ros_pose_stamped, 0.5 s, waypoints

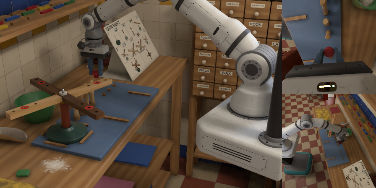R 724 77 952, 0 -1 -100, 96 27 0, 34. Base. Camera -372 1139 1539, 57 -71 -41, -78 -62 -1
pose: {position: {x: 0.7240, y: 0.0767, z: 0.9518}, orientation: {x: 0.605, y: 0.796, z: -0.002, w: 0.002}}
gripper: {position: 0.0343}
base: {forward: 0.0000, left: 0.0000, turn_left: 0.000}

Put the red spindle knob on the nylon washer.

pose: {position: {x: 0.6995, y: 0.1574, z: 0.9877}, orientation: {x: 0.361, y: 0.933, z: -0.003, w: -0.002}}
gripper: {position: 0.0009}
base: {forward: 0.0002, left: 0.0000, turn_left: 0.000}
